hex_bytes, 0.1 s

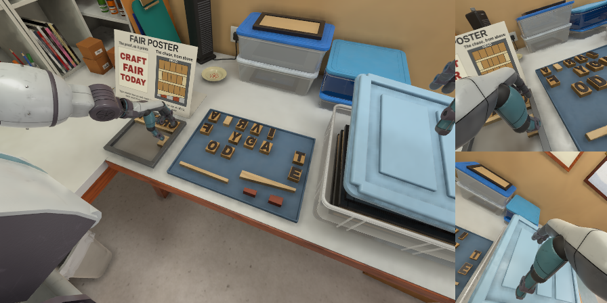R 421 267 321, 0 100 0, 50 0 87, 119, tips 21 -14 152, 30 130 154, 6 130 155. L -240 602 566, 29 95 -7, -38 5 -93, 37, tips 21 -19 153, 22 -98 155, 8 -55 92. Camera 1466, 0 80 60, 100 0 0

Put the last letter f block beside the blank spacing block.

8008008008008008000008008008008008008008008008008EC7158327FA76B7FDAF3800800800800800800800800800
